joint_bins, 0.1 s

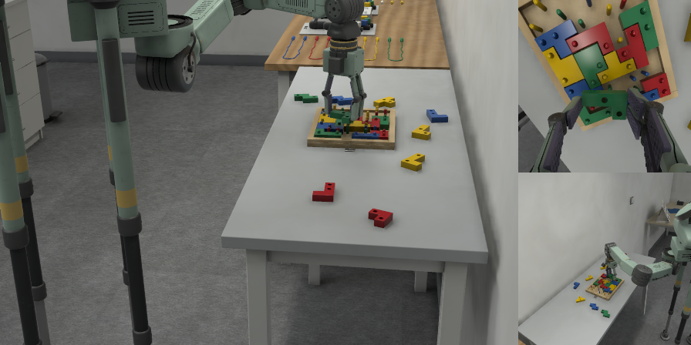R joints -59 106 82 118 71 89 -104, 639 -25 75, 0 -1 -100, 68 -73 1, 64. Torso joints 571. Base. Camera 44 -1705 662, 21 90 -39, 97 -23 -2

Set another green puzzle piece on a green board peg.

120 128 130 122 129 128 126 124 128 128 128 128
